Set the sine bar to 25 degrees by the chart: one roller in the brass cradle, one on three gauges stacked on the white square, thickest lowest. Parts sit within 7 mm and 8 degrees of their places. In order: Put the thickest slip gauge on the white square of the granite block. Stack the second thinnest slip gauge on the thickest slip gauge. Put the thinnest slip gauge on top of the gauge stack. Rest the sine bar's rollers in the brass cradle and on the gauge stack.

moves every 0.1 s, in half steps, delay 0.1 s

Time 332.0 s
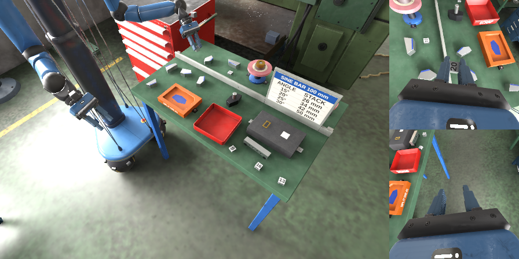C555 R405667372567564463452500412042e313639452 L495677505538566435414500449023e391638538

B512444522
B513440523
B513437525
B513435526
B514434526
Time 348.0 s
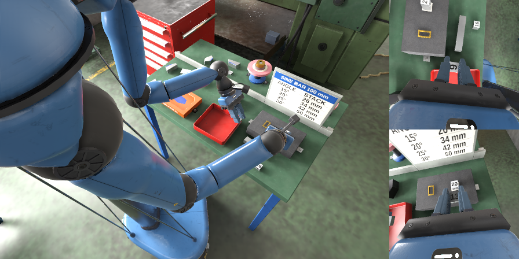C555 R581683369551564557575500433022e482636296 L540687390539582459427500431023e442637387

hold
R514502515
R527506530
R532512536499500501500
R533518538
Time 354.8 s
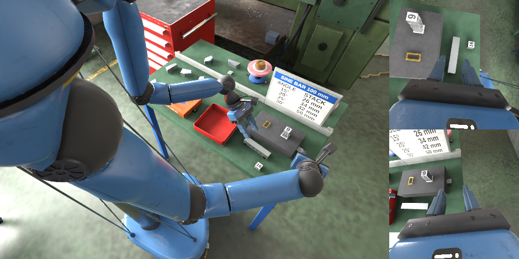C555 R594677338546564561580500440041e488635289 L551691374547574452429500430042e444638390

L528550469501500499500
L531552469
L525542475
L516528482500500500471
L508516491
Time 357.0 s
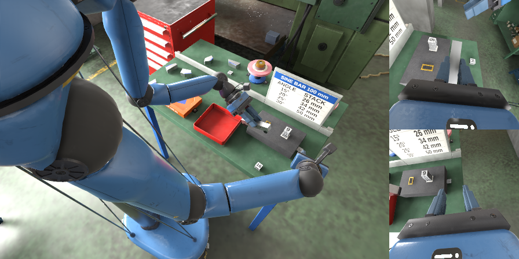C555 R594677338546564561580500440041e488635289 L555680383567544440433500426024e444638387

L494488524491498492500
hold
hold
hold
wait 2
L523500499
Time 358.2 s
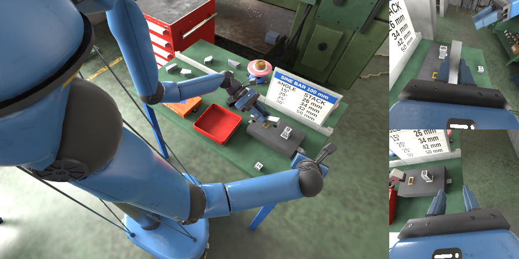C555 R594677338546564561580500440041e488635289 L567680386568539439433500426024e455639392

L552520499
L531524498
L511520499
L501514501
L499508501
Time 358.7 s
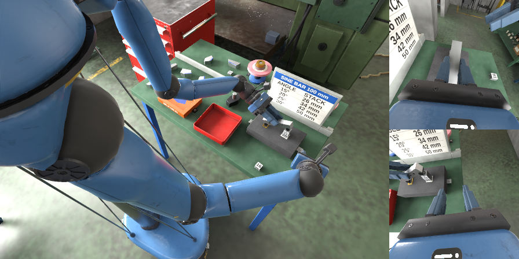C555 R594677338546564561580500440041e488635289 L580687385568539439433500426024e468638396

L499504499500500500518
hold
hold
hold
hold
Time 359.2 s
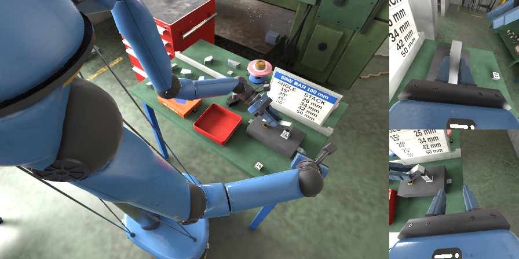C555 R594677338546564561580500440041e488635289 L580688385568540439433500425024e469638396

hold
hold
hold
L496476504
L489450509
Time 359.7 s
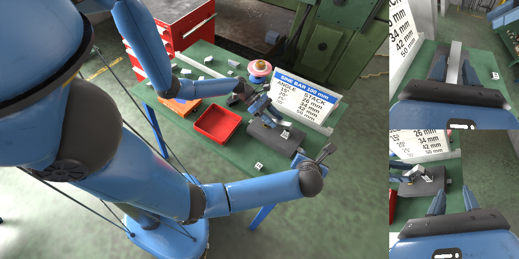C555 R594677338546564561580500440041e488635289 L580688385568539439433500425042e469638396

L480430517503500503500
L469418526506500505528
L460422536510500509500
L454434539511500512500
L460450536509500511500
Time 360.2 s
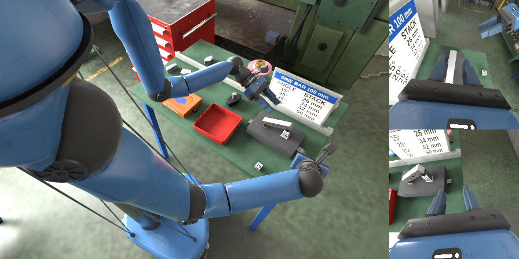C555 R594677338546564561580500440041e488635289 L572668392566547441434501425043e461639394

L470466527506500508500
L484482515
hold
hold
hold
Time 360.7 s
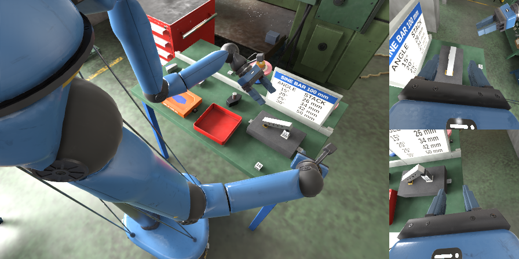C555 R594677338546564561580500440041e488635289 L566662397564552443434500425070e458639393

hold
hold
hold
hold
hold
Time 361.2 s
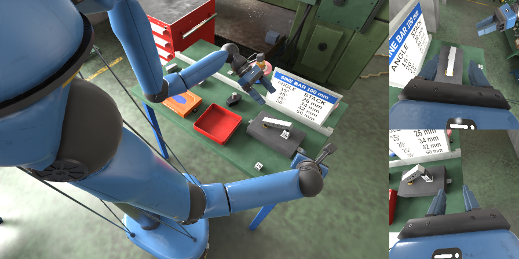C555 R594677338546564561580500440041e488635289 L566662397564552443434500425070e458639393

hold
hold
hold
hold
hold
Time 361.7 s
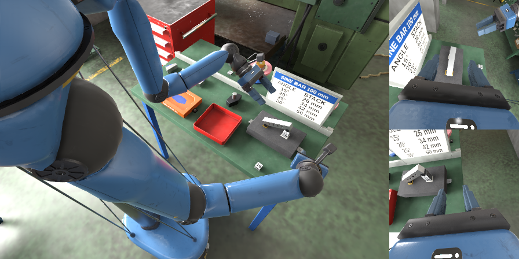C555 R594677338546564561580500440041e488635289 L566662397564552443434500425070e458639393

done
